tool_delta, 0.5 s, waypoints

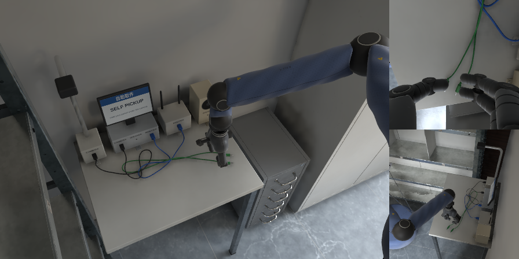R 110 1098 746, 3 99 13, -27 -11 95, 21, tips 0 -23 159, 15 21 160, -15 21 160. Base. Camera 1166, 2 78 62, 100 -2 0

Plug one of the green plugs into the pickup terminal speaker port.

R497487528514499515501t500500500i500501500m500501500 B500500500
